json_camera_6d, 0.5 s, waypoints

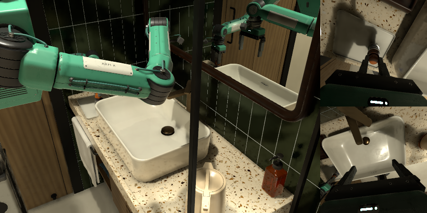R 0 -137 1304, 2 85 52, 41 47 -78, 110. L -346 -75 1696, 3 85 53, 63 39 -66, 28. Base. Camera 1746, -3 -85 -52
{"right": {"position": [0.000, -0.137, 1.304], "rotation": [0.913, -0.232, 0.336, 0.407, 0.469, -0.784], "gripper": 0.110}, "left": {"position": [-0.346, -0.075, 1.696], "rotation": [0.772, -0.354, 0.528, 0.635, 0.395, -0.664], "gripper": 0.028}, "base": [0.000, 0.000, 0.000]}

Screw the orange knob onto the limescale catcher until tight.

{"right": {"position": [0.000, -0.137, 1.304], "rotation": [0.913, -0.233, 0.335, 0.407, 0.469, -0.784], "gripper": 0.110}, "left": {"position": [-0.344, -0.066, 1.703], "rotation": [0.772, -0.354, 0.528, 0.635, 0.395, -0.664], "gripper": 0.019}, "base": [0.000, 0.000, 0.000]}
